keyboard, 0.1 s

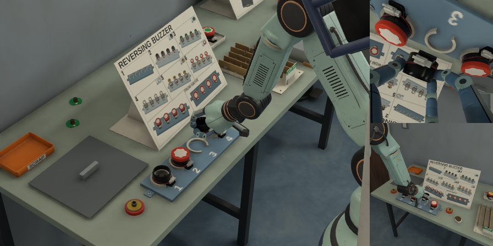R 44 1100 1358, -56 70 44, -67 -7 -74, 36, tips 0 -56 147, 10 7 148, -8 6 148. Base. Camera 1996, 0 62 78, 100 -1 0

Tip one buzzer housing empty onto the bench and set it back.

> a3 f12 s6 x15
